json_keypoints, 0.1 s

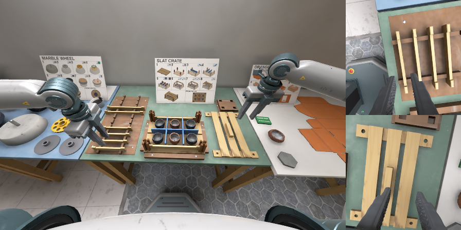R 510 -370 140, 0 0 -100, -3 -100 0, 50. L 391 313 119, 0 -2 -100, 100 -3 0, 30. Base. Head 0 49. Camera 132 1 582, 66 0 -75, 0 -100 0
{"right": {"points": [509.9, -369.3, 259.5, 511.2, -334.7, 139.4, 509.1, -404.3, 139.6]}, "left": {"points": [391.3, 314.5, 239.0, 416.2, 311.9, 119.1, 366.4, 313.3, 119.1]}, "base": [0.0, 0.0, 0.000], "head": [0.000, 0.850]}

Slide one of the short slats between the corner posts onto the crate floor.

{"right": {"points": [510.4, -369.6, 259.2, 511.5, -335.0, 139.1, 509.4, -404.5, 139.2]}, "left": {"points": [391.6, 324.0, 225.8, 416.6, 322.8, 105.9, 366.8, 324.2, 105.8]}}
